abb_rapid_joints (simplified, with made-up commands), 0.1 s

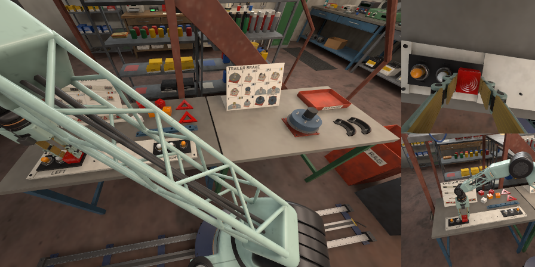R joints -60 51 74 -1 54 60, 509 814 72, 1 0 -100, 0 -100 0, 55. Torso joints 111. Base. Camera 56 199 675, 63 -10 -77, -15 -99 0
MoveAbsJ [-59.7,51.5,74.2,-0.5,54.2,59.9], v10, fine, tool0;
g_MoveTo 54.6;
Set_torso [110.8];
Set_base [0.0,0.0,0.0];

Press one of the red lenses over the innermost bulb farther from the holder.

g_MoveTo 65.9;
Set_base [-0.1,0.1,0.0];
